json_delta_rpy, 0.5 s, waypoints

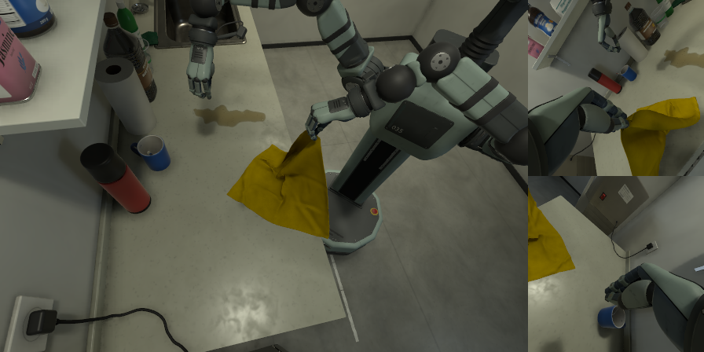R 453 -516 264, 2 1 -100, 92 38 2, 0, tips 12 36 104, 18 43 106, 3 42 105, -11 42 102. L 392 -231 264, 9 -12 -99, -56 81 -15, 0, tips 12 -31 106, 17 -42 105, 4 -40 106, -10 -38 102. Camera 822 -136 755, -44 -22 -87, -55 83 7

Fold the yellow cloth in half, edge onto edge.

{"right": {"position": {"x": -0.3, "y": 0.0, "z": 0.1}, "thumb": {"thumb_x": 0.9, "thumb_y": 2.8, "thumb_z": -0.6}, "index": {"index_x": -0.4, "index_y": -2.5, "index_z": -1.1}, "middle": {"middle_x": 0.1, "middle_y": -1.7, "middle_z": -0.8}, "ring": {"ring_x": 0.0, "ring_y": 0.5, "ring_z": -0.1}}, "left": {"position": {"x": 22.6, "y": -0.8, "z": 27.3}, "rotation": {"roll": -3.2, "pitch": -2.4, "yaw": 0.9}, "thumb": {"thumb_x": 1.6, "thumb_y": -17.2, "thumb_z": -5.4}, "index": {"index_x": -0.6, "index_y": 8.4, "index_z": -2.8}, "middle": {"middle_x": 0.6, "middle_y": 4.6, "middle_z": -2.7}, "ring": {"ring_x": 0.0, "ring_y": -0.5, "ring_z": -0.1}}}
